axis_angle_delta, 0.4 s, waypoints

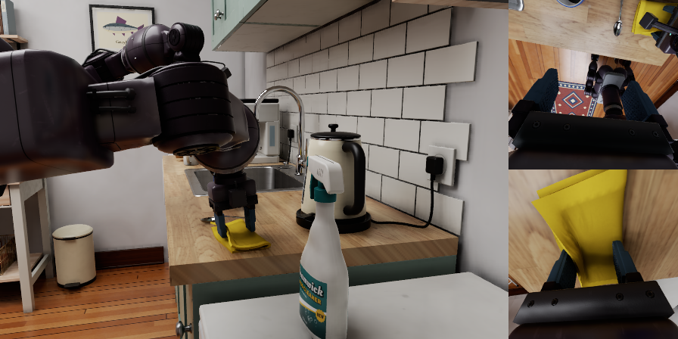R 666 73 936, 10 0 -100, 99 11 10, 54. L 587 277 1185, 0 0 -100, 0 -100 0, 94. Camera 515 -726 1200, 23 96 -17, 97 -23 0

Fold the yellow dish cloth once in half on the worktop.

right position: -1.7 -0.2 0.2; rotation: -0.15 0.99 0.01 5.9
left position: 0.0 0.0 0.0
